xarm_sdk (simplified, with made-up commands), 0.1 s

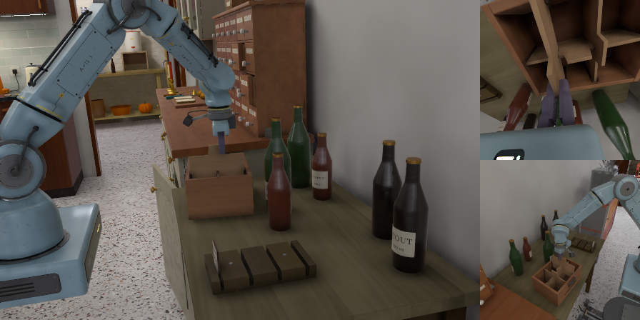R 529 263 175, 0 0 -100, 14 99 0, 4. Base. Camera 347 -888 467, 19 94 -27, 98 -21 -6
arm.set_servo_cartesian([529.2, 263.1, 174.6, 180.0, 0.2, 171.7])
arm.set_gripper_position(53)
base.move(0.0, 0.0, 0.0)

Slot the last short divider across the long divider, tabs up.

arm.set_servo_cartesian([529.3, 263.1, 165.9, 180.0, 0.1, 171.7])
arm.set_gripper_position(0)
